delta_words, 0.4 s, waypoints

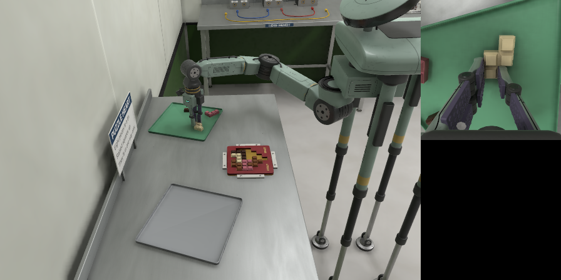R -108 830 1325, 0 100 0, -55 -1 -84, 19. Base. Camera 1712, -3 58 82, 100 5 0

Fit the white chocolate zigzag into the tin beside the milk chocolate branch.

R right 20 up 31 near 21 tipaway 2 cw 6 tipleft 11 close 2 B500500500
